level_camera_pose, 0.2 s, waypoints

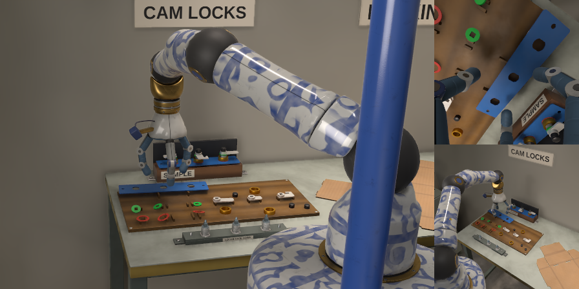R -97 568 1404, 1 100 -1, -24 1 97, 80, tips 0 -48 146, 41 24 146, -41 24 146. Base. Camera 621, 1 33 94, 100 -3 0
R476642601501600499476501597080t500500500i500500500m500500500 B500500500

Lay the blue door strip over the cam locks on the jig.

R473644606500600501482499598080
